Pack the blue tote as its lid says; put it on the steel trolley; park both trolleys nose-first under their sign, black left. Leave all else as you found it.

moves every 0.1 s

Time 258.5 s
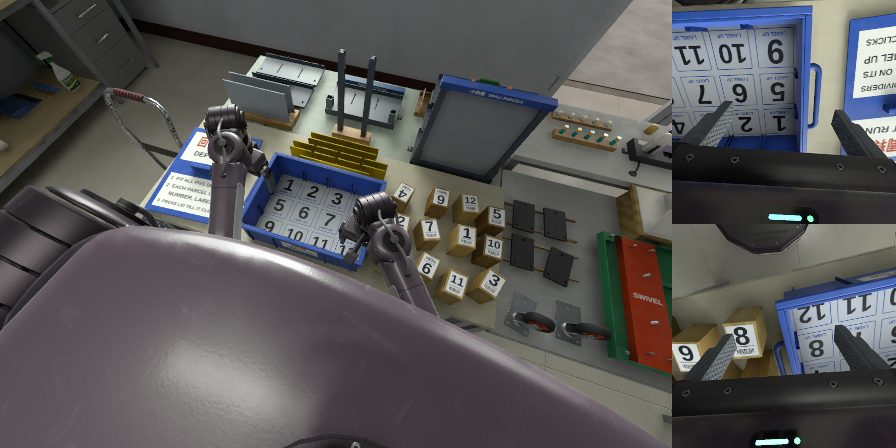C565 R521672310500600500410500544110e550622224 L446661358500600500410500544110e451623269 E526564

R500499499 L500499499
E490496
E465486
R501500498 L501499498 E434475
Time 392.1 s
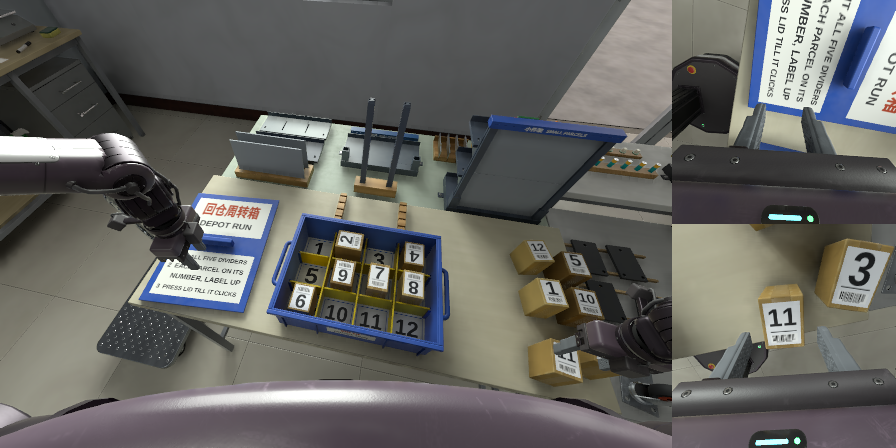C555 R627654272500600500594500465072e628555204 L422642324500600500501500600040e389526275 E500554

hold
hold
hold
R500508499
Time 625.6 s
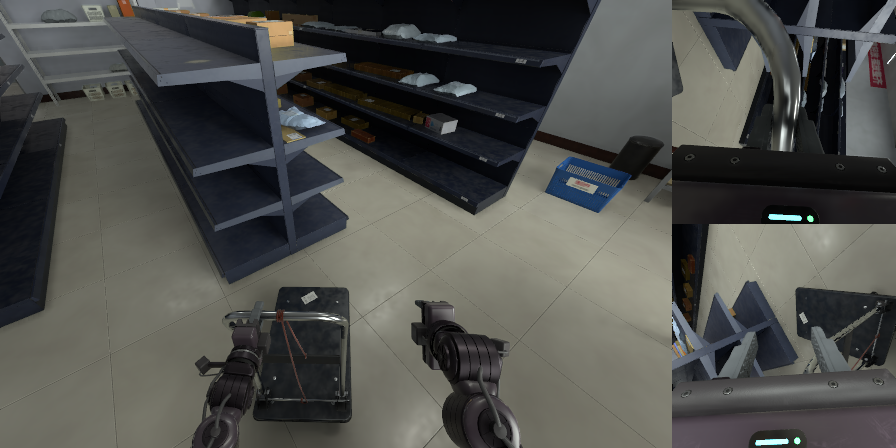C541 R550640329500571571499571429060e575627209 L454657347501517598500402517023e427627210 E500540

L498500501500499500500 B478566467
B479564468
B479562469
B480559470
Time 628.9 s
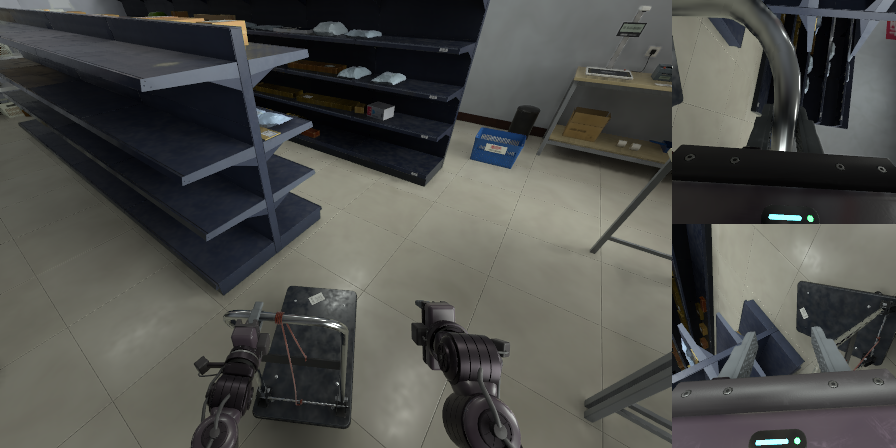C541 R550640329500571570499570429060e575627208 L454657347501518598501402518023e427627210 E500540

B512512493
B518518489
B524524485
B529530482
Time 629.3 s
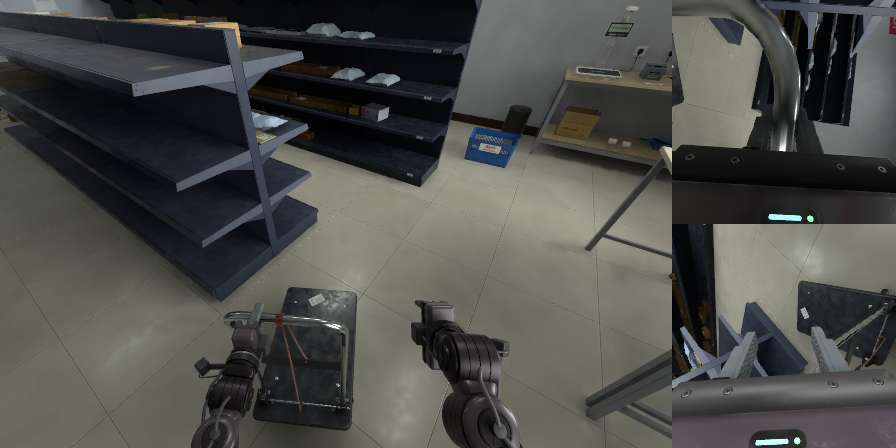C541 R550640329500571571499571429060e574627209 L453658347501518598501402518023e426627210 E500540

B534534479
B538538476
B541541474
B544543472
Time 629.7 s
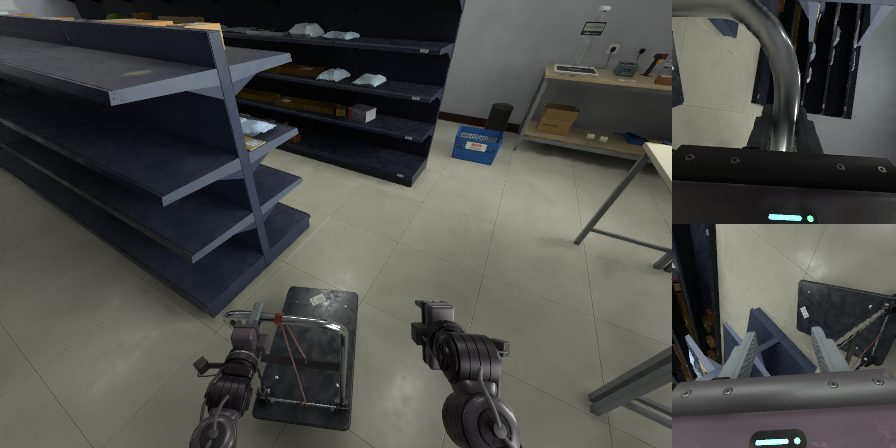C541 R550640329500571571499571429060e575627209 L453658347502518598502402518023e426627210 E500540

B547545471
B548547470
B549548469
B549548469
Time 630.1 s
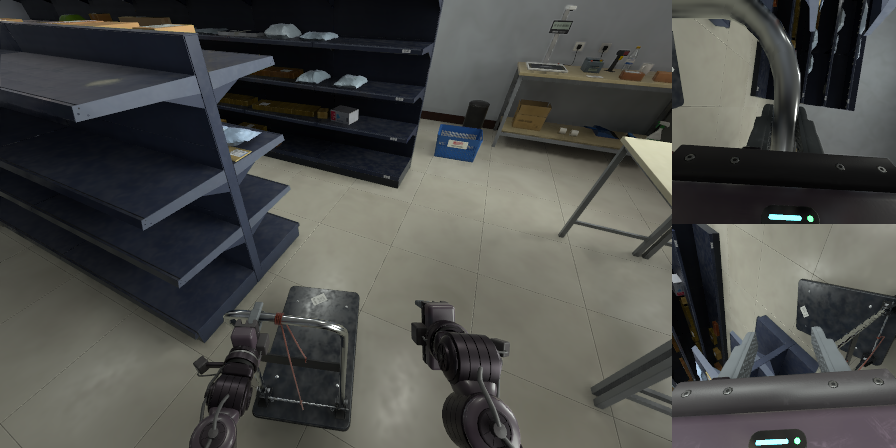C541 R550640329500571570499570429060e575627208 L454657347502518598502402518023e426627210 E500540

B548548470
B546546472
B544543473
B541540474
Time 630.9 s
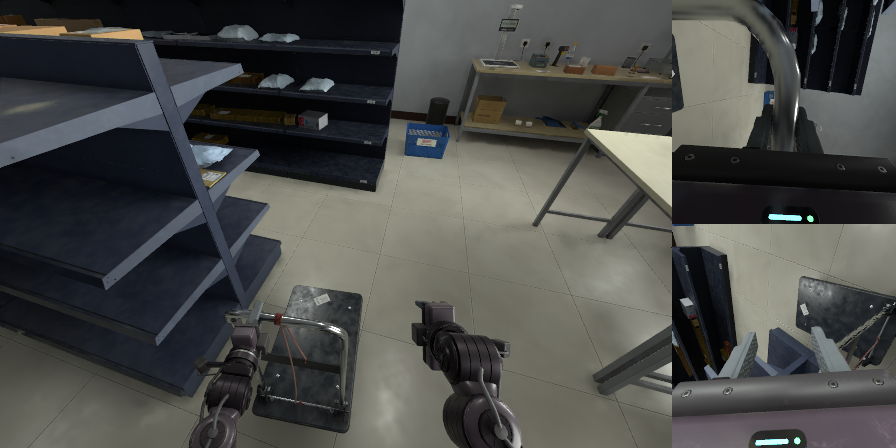C541 R550640328500571570499570429060e576627207 L454657346502518598502402518023e427626209 E500540

B517518489
B511512492
B506506496
hold
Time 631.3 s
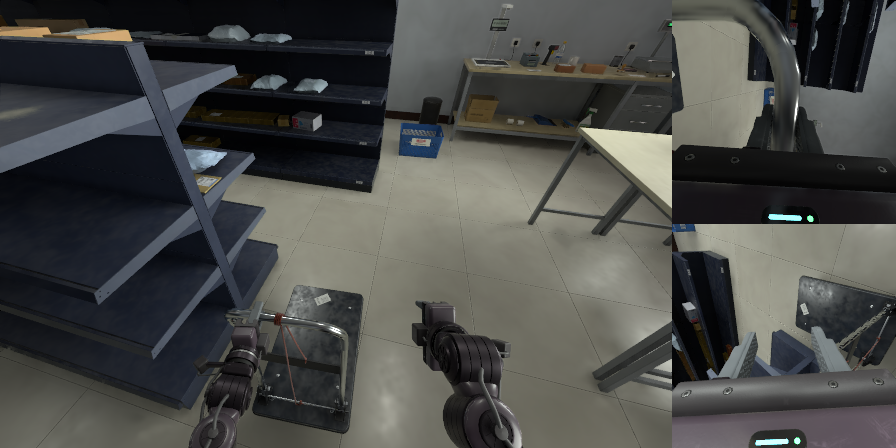C541 R550640328500571570499570429060e576627207 L454657346502518598502402518023e427626209 E500540

hold
hold
L501499500
hold
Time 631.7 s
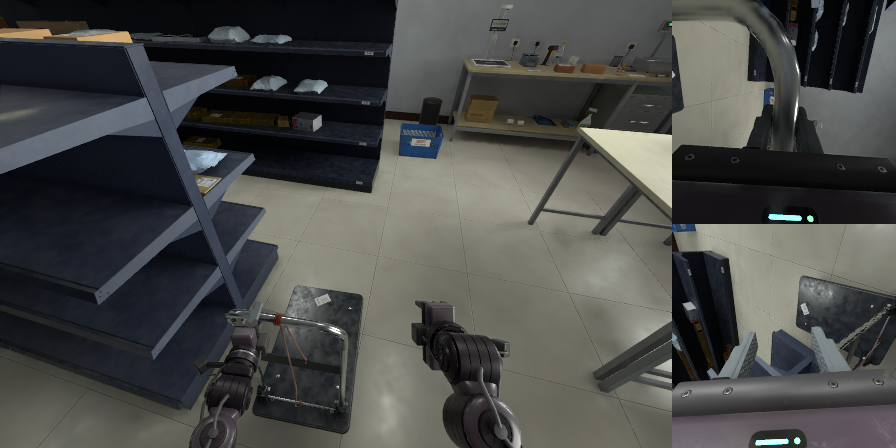C541 R550640328500571570499570429060e575627208 L453657347502518598502402518023e426627210 E500540

hold
L500499499500500500500
hold
hold
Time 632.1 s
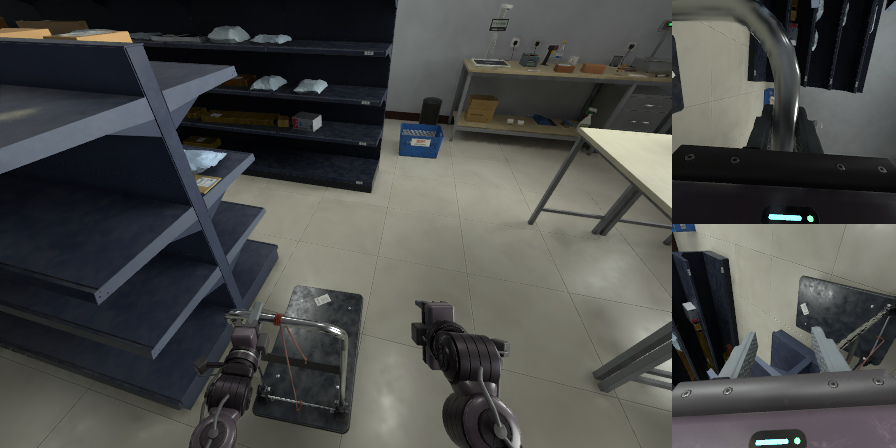C541 R550640328500571570499570429060e575627208 L453657346502518598502402518023e426626209 E500540

hold
hold
hold
hold
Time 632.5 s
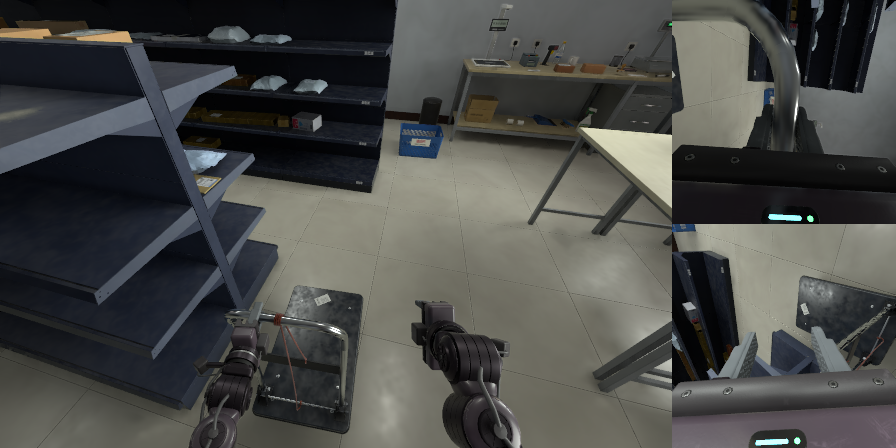C541 R550640328500571570499570429060e575627208 L453657346502518598502402518023e426626209 E500540

hold
hold
B501499500
B505497501
B511494502
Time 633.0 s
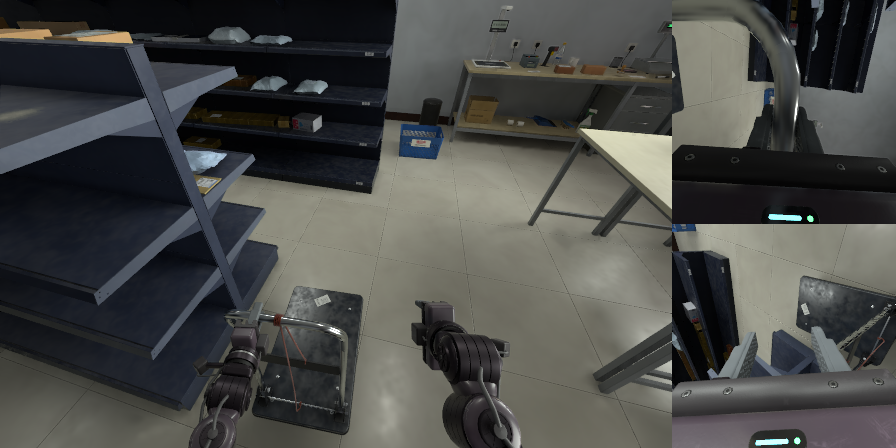C541 R550640329500571571499571429060e575627208 L453658347502518598502402518023e426626210 E500540

B517491502
B523488503
B529485504
B534483504
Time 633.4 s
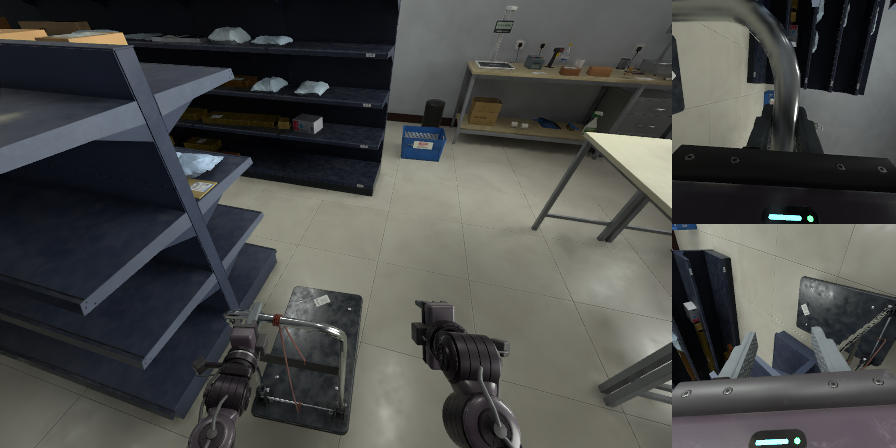C541 R550640329500571571499571429060e574627207 L453658347501518598503402518023e425626208 E500540

B539480505
B543477506
B547475507
B551474507
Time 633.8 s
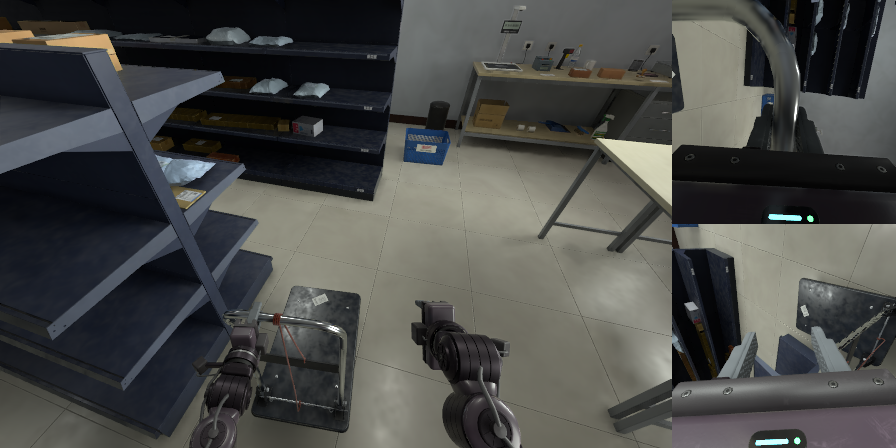C541 R550640329500571570499570429060e574627206 L453658347500518598502402518023e425627207 E500540

B555472507
L504499501 B557471508
B560470509
B562469509
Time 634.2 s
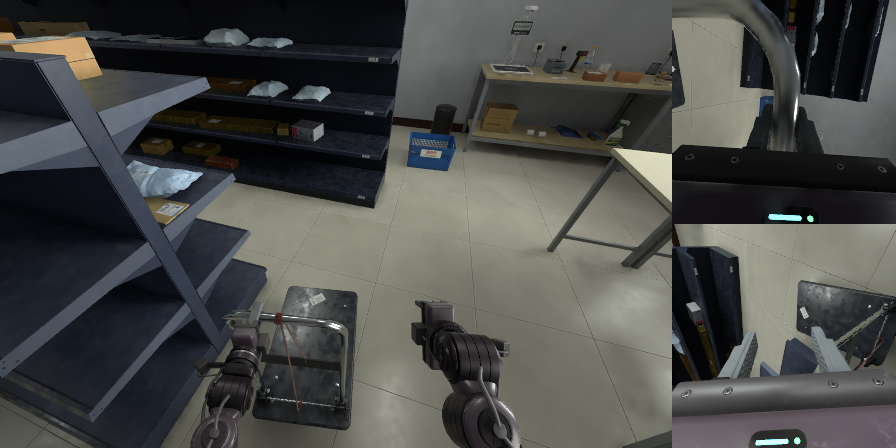C541 R550640329500571570499570429060e573627205 L453658347501518598502402518023e425627207 E500540

B563468509
B563468509
B563468509
B562468509
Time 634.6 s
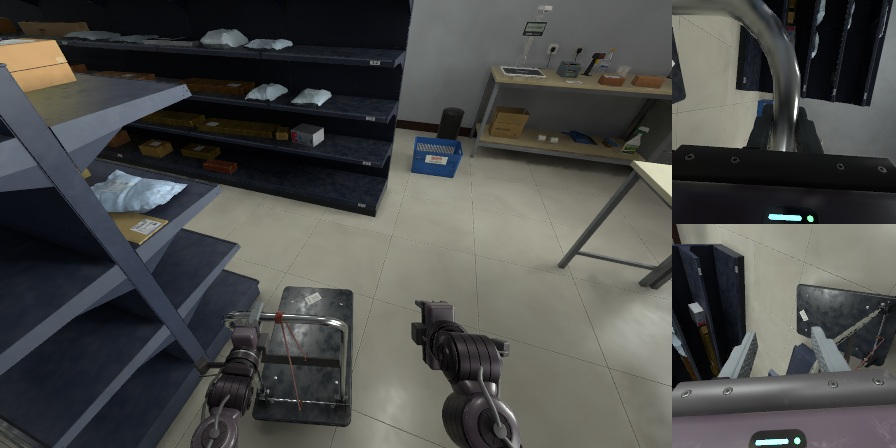C541 R550640329500571570499570429060e573627205 L453658346501519598501402519023e425627206 E500540

B561469509
B559470509
B557471508
B555472507
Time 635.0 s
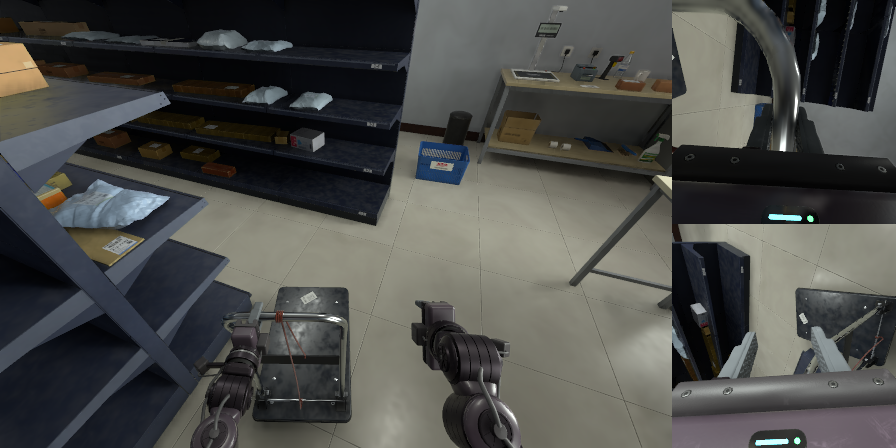C541 R550640328500571570499570429060e573627205 L453658346501519598501402519023e425627206 E500540

B552474507
B547476507
B542478506
B538480505
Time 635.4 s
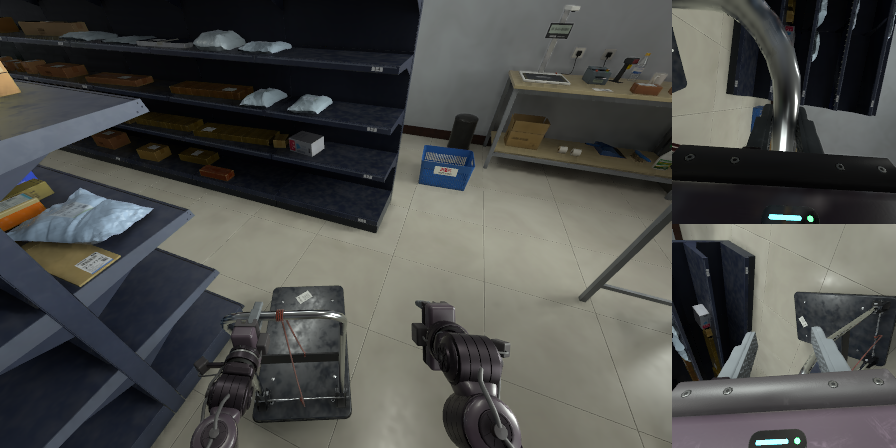C541 R550640328500571570499570429060e573627205 L453658346501519598500402519023e425627207 E500540

B533483505
B528486504
B523489503
B517491503
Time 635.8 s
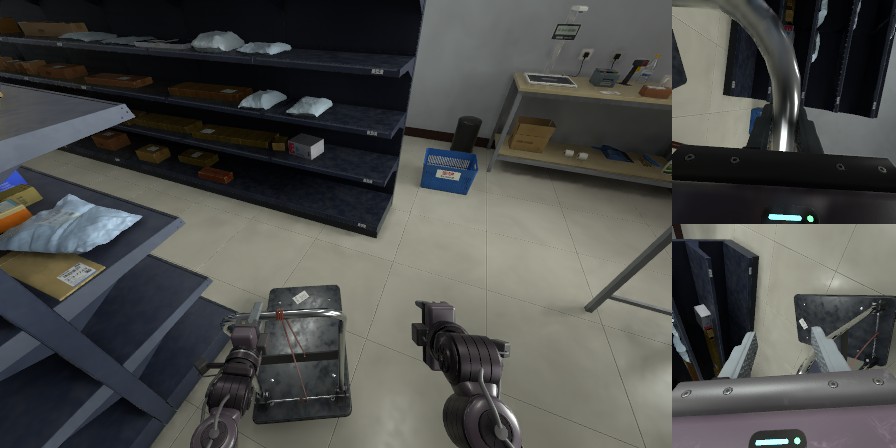C541 R550640328500571570499570429060e574627206 L453658346501519598500402519023e426627208 E500540

B510494502
B504498501
L499499498
hold
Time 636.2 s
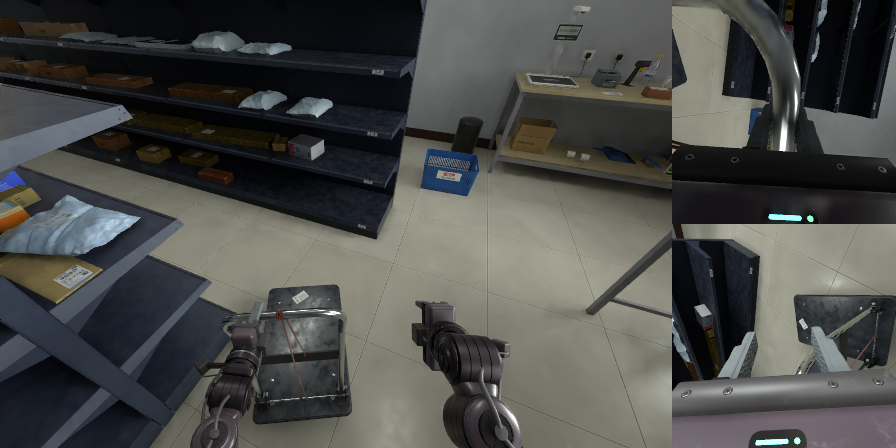C541 R550640328500571570499570429060e575627208 L454658346501519598500402519023e427627209 E500540

hold
hold
hold
hold
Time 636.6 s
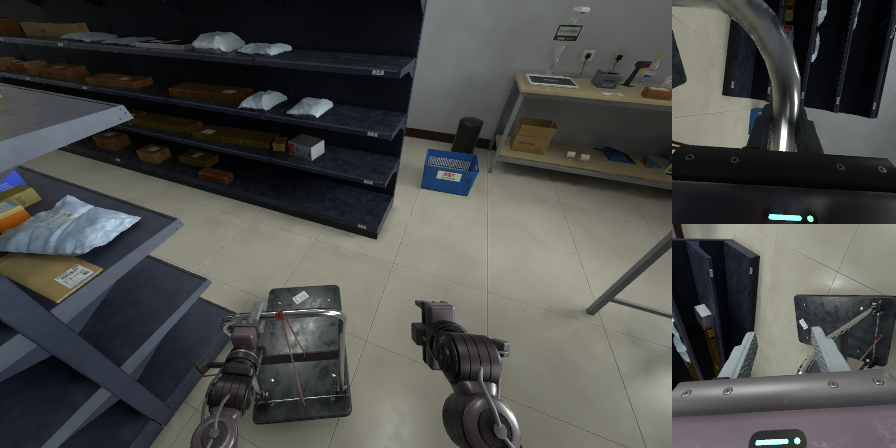C541 R550640328500571570499570429060e575627208 L454658346501519598500402519023e427627209 E500540

hold
L500499499500500500500
hold
hold
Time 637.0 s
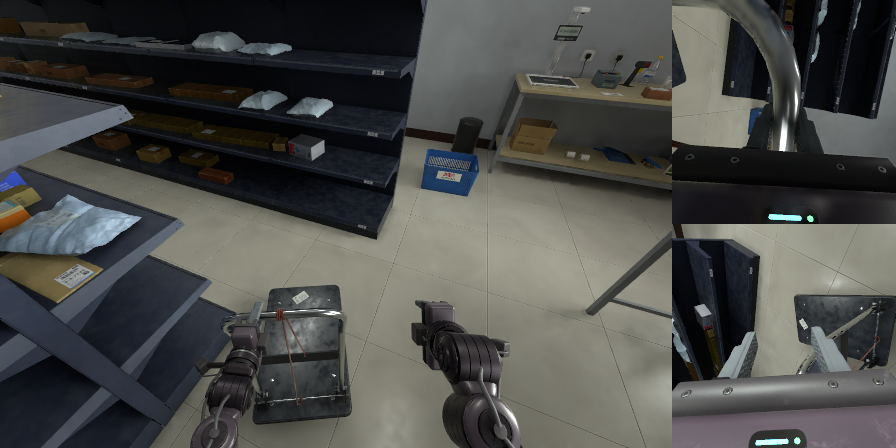C541 R550640328500571570499570429060e575627208 L454658346501519598500402519023e427627209 E500540

hold
hold
hold
hold
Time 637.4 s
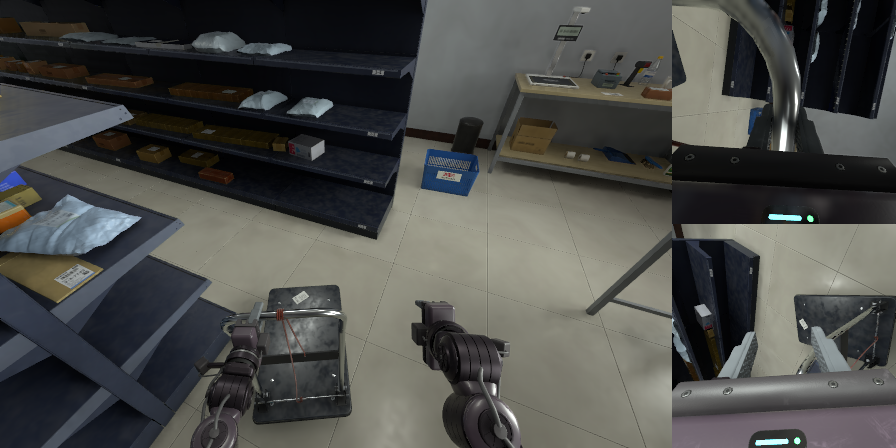C541 R550640328500571570499570429060e575627208 L454658346501519598500402519023e427627209 E500540

hold
hold
hold
hold
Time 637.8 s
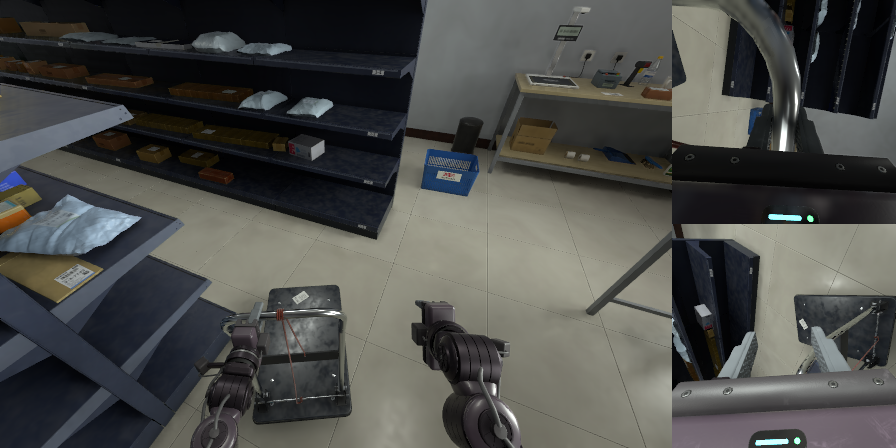C541 R550640328500571570499570429060e575627208 L454658346501519598500402519023e427627209 E500540

hold
hold
hold
hold
hold
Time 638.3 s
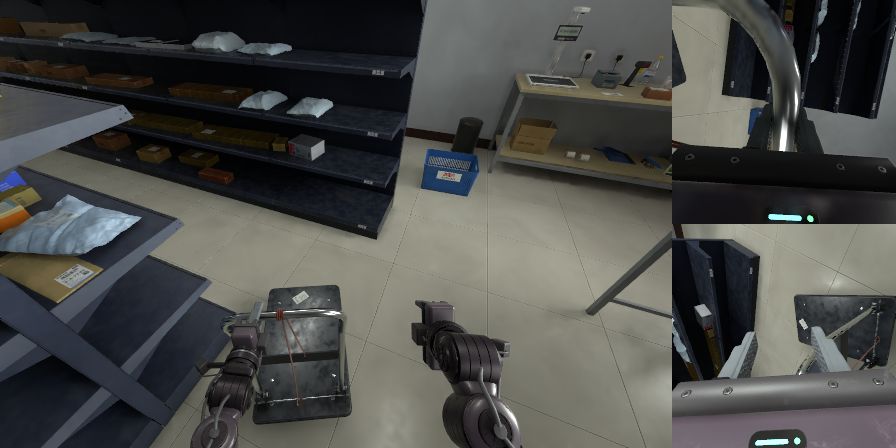C541 R550640328500571570499570429060e575627208 L454658346501519598500402519023e427627209 E500540

B501497502
B503490506
B506483510
B508476514
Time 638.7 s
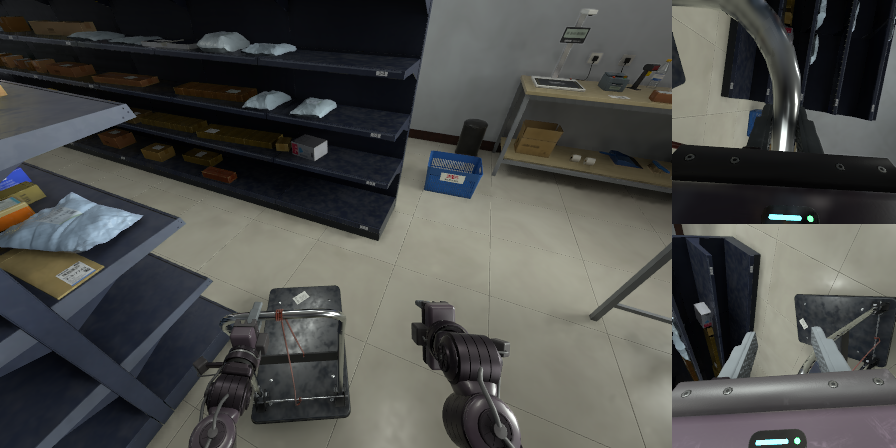C541 R551640329500571571500571429060e575627208 L454658347501518598500402518023e426627210 E500540

B510470518
B513464522
B515459525
B517454528
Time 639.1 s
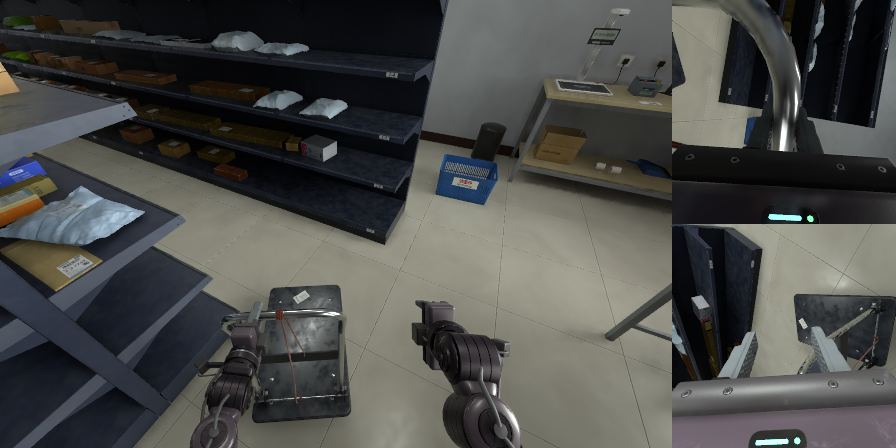C541 R550640328500571570499570429060e572627206 L454658347501518598500402518023e425627210 E500540

B518449531
B520445533
B521442536
B523439538
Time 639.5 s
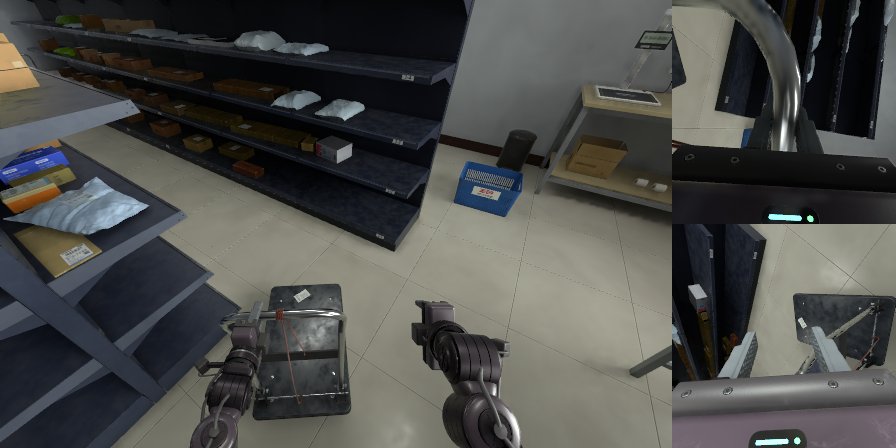C541 R550640328500571570499570429060e571627206 L454658347502518598500402518023e423627210 E500540

B524437539
B524435540
B524434541
B525434540
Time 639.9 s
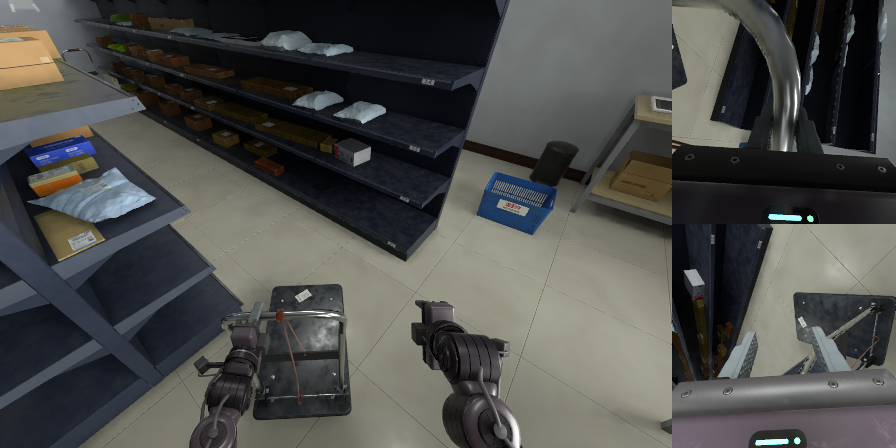C541 R550640328500571570499570429060e571627206 L454658347502519598500402519023e423627210 E500540

B525435540
B524436539
L499499500 B523438538
B522441537
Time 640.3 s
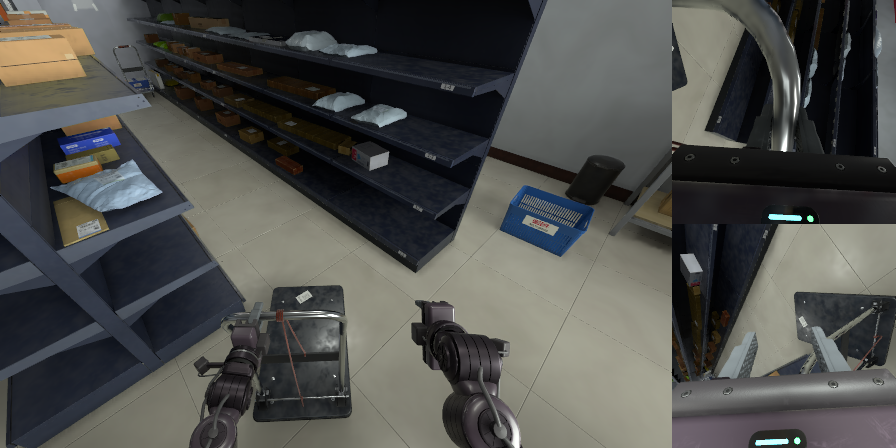C541 R550640328500571570499570429060e571627206 L454658346502519598500402519023e423627209 E500540

B521444535
B519448532
B518452529
B516456527
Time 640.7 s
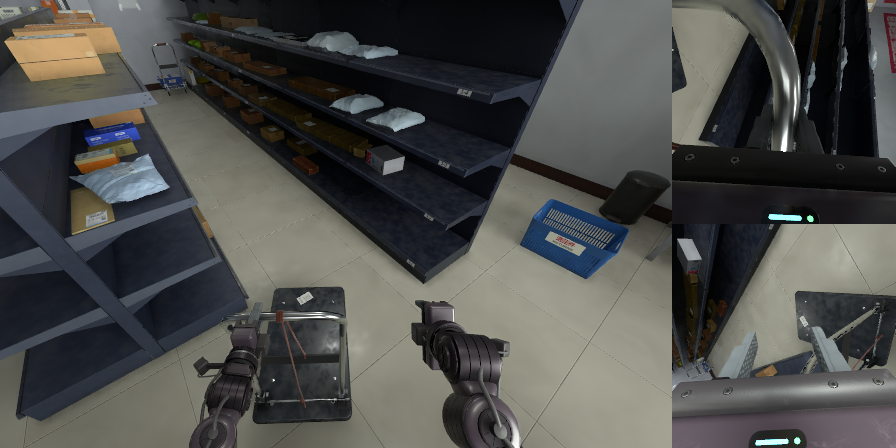C541 R550640329500571570499570429060e572627207 L453658346502519598500402519023e423626209 E500540

B514462523
B511468519
B509474516
B506481512
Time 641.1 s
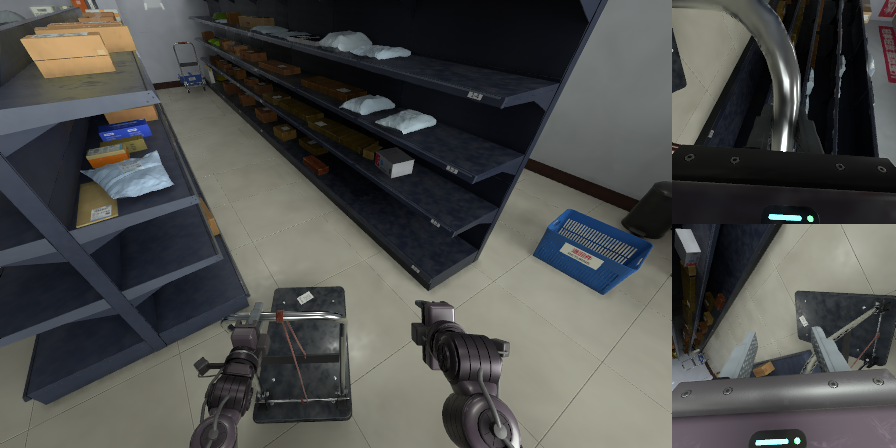C541 R550640328500571570499570429060e573627207 L453658346502519598500402519023e425626209 E500540

B504488508
B502494504
hold
hold
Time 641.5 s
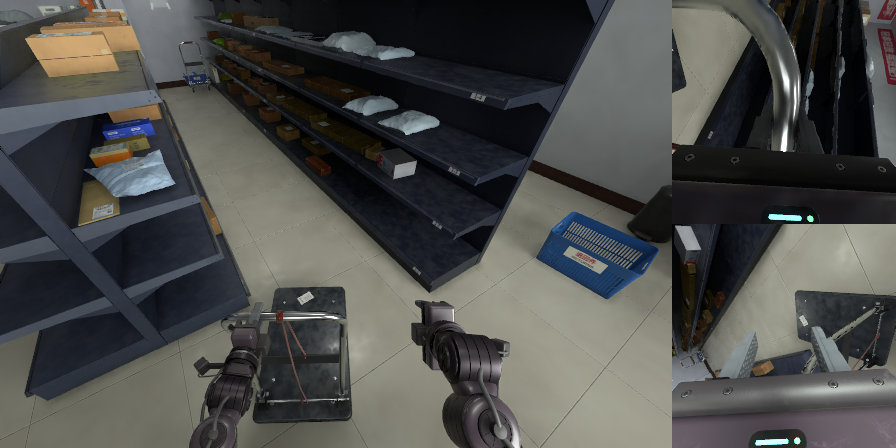C541 R550640328500571570499570429060e575627208 L454658346502519598500402519023e426626209 E500540

hold
hold
hold
L500499499500500500500
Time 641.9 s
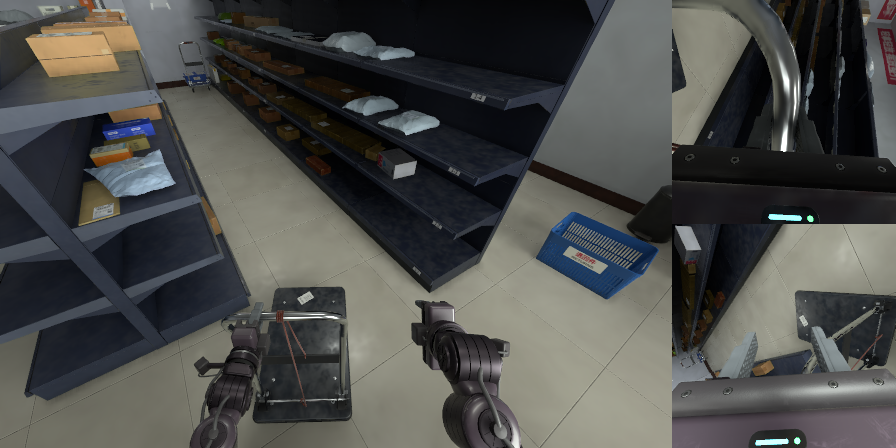C541 R550640328500571570499570429060e575627208 L454658346502519598500402519023e426627209 E500540

hold
hold
hold
hold
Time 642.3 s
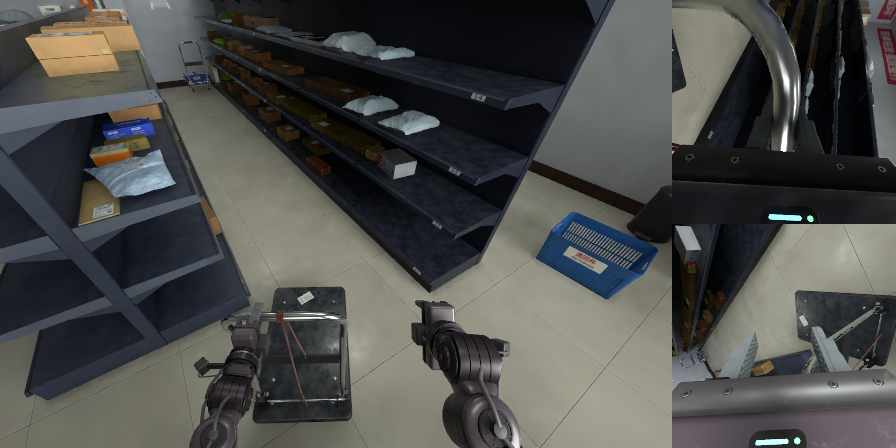C541 R550640328500571570499570429060e575627208 L454658346502519598500402519023e426626209 E500540

hold
hold
hold
B502498501
B506494503
